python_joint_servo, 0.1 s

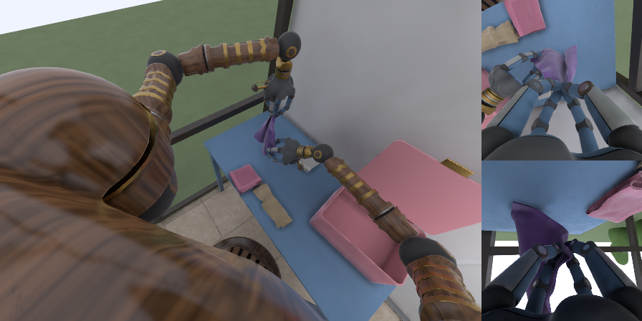R joints 28 50 -93 91 -104 42 103, 624 217 926, 5 79 -62, -65 49 58, 2, tips 0 -9 181, 14 4 180, 2 13 182, -13 -1 180. L joints 50 81 -86 100 82 -95 -36, 701 273 1113, -1 0 -100, -9 100 0, 3, tips 0 9 179, 14 -1 179, -1 -13 179, -13 1 178. Torso joints 459. Base. Head 35 58. Camera 95 42 1685, 43 30 -85, 57 -82 0
right.servo_j([0.489, 0.864, -1.617, 1.587, -1.823, 0.727, 1.796])
right.gripper.move(0.002)
right.move_thumb(0.000, -0.009, 0.181)
right.move_index(0.014, 0.004, 0.180)
right.move_middle(0.002, 0.013, 0.182)
right.move_ring(-0.013, -0.001, 0.180)
left.servo_j([0.878, 1.414, -1.501, 1.745, 1.427, -1.667, -0.622])
left.gripper.move(0.003)
left.move_thumb(0.000, 0.009, 0.179)
left.move_index(0.014, -0.001, 0.179)
left.move_middle(-0.001, -0.013, 0.179)
left.move_ring(-0.013, 0.001, 0.178)
torso.move(0.459)
base.move(0.000, 0.000, 0.000)
head.move(0.612, 1.012)

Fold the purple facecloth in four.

right.servo_j([0.531, 0.911, -1.643, 1.663, -1.883, 0.803, 1.923])
right.gripper.move(0.000)
right.move_thumb(0.000, 0.003, 0.174)
right.move_index(-0.002, 0.000, 0.172)
right.move_middle(0.000, -0.005, 0.171)
right.move_ring(0.001, 0.000, 0.172)
left.servo_j([0.870, 1.401, -1.495, 1.747, 1.417, -1.674, -0.474])
left.gripper.move(0.000)
left.move_thumb(0.000, 0.002, 0.175)
left.move_index(0.003, 0.000, 0.172)
left.move_middle(0.000, -0.002, 0.173)
left.move_ring(-0.003, 0.000, 0.172)
head.move(0.611, 1.012)
